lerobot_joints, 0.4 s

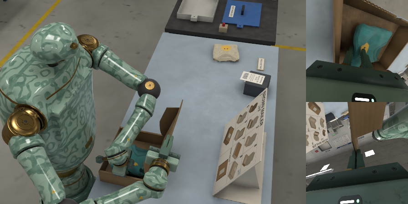R joints 64 37 -66 89 -41 55 87, 497 -14 304, -5 100 1, -99 -5 15, 2. L joints 80 -5 -112 92 118 -117 145, 309 3 49, -2 42 -91, -4 91 42, 24. Torso joints 357. Base. Camera 775 -978 1366, -25 71 -66, 95 32 -1
{"right_j1.pos": 63.6, "right_j2.pos": 37.4, "right_j3.pos": -66.1, "right_j4.pos": 89.0, "right_j5.pos": -41.3, "right_j6.pos": 55.0, "right_j7.pos": 86.7, "right_grip.pos": 2, "left_j1.pos": 79.6, "left_j2.pos": -5.3, "left_j3.pos": -111.7, "left_j4.pos": 92.4, "left_j5.pos": 117.7, "left_j6.pos": -116.8, "left_j7.pos": 144.7, "left_grip.pos": 22, "t1.pos": 356.6, "forward.pos": 0.0, "left.pos": 0.0, "turn_left.pos": 0.0}

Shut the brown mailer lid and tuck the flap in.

{"right_j1.pos": 63.7, "right_j2.pos": 37.4, "right_j3.pos": -66.2, "right_j4.pos": 88.9, "right_j5.pos": -41.4, "right_j6.pos": 55.1, "right_j7.pos": 86.9, "right_grip.pos": 0, "left_j1.pos": 81.3, "left_j2.pos": -6.9, "left_j3.pos": -110.3, "left_j4.pos": 92.0, "left_j5.pos": 121.0, "left_j6.pos": -118.6, "left_j7.pos": 146.0, "left_grip.pos": 22, "t1.pos": 356.8, "forward.pos": 0.1, "left.pos": -0.2, "turn_left.pos": 0.0}
